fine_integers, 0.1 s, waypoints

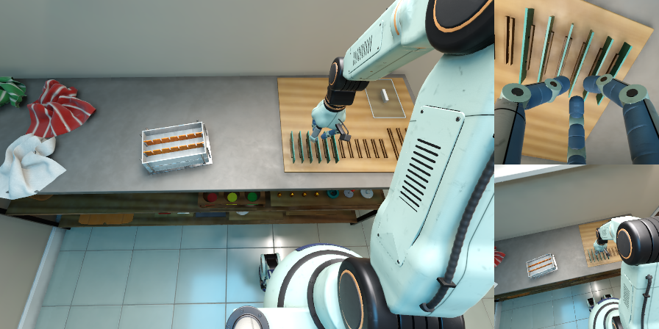R 436 -33 113, 0 -1 -100, 22 98 -1, 18, tips 0 -17 146, 14 9 147, -14 8 147. Base. Camera 31 209 739, 43 -1 -90, -1 -100 0
43642,-3334,11326,-3445,-31203,105,1759,0,-1694,14628,1447,868,14689,-1437,824,14661,0,0,0

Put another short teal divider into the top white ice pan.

43957,-11290,8086,-1534,-31359,107,1640,0,-1689,14631,1479,835,14593,-1413,817,14593,-11,35,2
